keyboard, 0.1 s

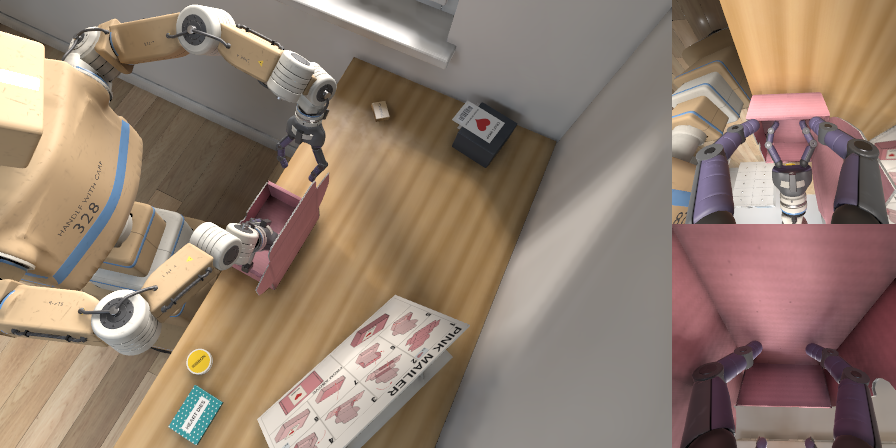R -136 1130 413, 23 87 44, -88 0 48, 51, tips 0 -34 146, 0 34 147. L -82 1033 533, -20 92 -35, 87 0 -48, 58, tips 0 38 146, 0 -37 147. Base. Camera 1152, 1 93 36, 100 -1 0

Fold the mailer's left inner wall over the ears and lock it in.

R> d6 s3 x1
